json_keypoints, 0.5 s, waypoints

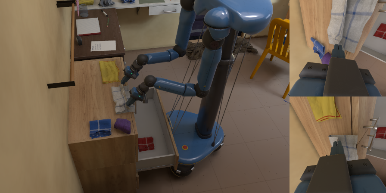R 540 -83 859, 61 0 -79, -79 0 -61, 2. L 528 137 863, 62 -1 -79, -79 0 -62, 1. Base. Camera 643 1333 2124, -13 -70 -71, -98 17 1
{"right": {"points": [465.8, -83.6, 953.6, 548.1, -83.2, 865.6, 530.9, -83.3, 852.2]}, "left": {"points": [454.3, 137.5, 957.4, 519.9, 136.6, 856.4, 536.8, 136.7, 869.6]}, "base": [0.0, 0.0, 0.000]}

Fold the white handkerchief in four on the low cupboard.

{"right": {"points": [449.3, -85.9, 937.9, 535.7, -85.6, 853.8, 516.8, -85.6, 837.9]}, "left": {"points": [436.1, 133.8, 938.7, 505.2, 133.7, 840.1, 522.0, 133.7, 854.3]}, "base": [0.1, -0.1, 0.000]}
